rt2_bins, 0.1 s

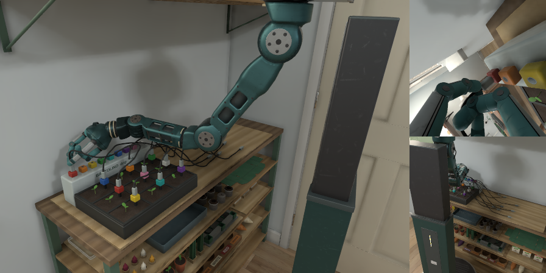R 652 240 1008, 32 78 -54, -88 4 -46, 9, tips 0 -2 148, -18 -11 99, -13 8 151. Base. Camera -101 779 1476, 41 -82 -41, -89 -46 3

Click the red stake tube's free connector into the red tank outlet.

0 128 128 131 128 128 128 223 128 128 128 128 128 128 128 128 128 128 128 128
